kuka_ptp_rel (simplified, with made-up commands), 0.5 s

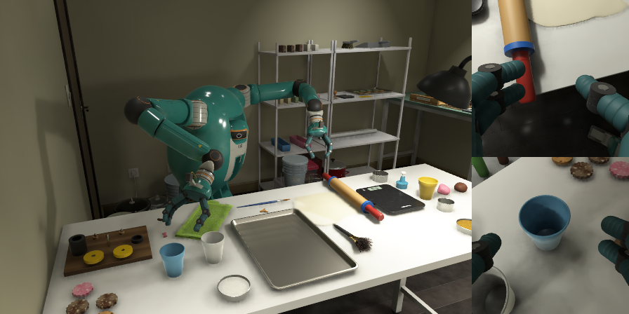R joints 106 118 -125 117 40 -84 -146, 268 -706 127, -2 -82 -57, -100 2 1, 87, tips 0 -53 145, 12 52 146, -12 51 146. L joints 93 60 -79 107 -90 47 -85, 506 38 129, 26 -52 -82, -89 -45 0, 44, tips 0 31 146, 12 -30 146, -12 -30 147. Torso joints 473. Base. Camera 818 -1475 652, -41 85 -33, 91 42 -3

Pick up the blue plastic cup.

R: PTP_REL {A1 -1.50, A2 -1.41, A3 -1.20, A4 -2.68, A5 -0.35, A6 3.14, A7 1.12}
R: GRIP(84.3)
R: SET_thumb({thumb_x 0.0, thumb_y 2.2, thumb_z 0.0})
R: SET_index({index_x 0.0, index_y -2.4, index_z 0.0})
R: SET_middle({middle_x 0.0, middle_y -1.4, middle_z 0.0})
L: PTP_REL {A1 0.02, A2 -0.07, A3 -0.01, A4 -0.07, A5 0.01, A6 0.02, A7 -0.01}
L: GRIP(44.3)
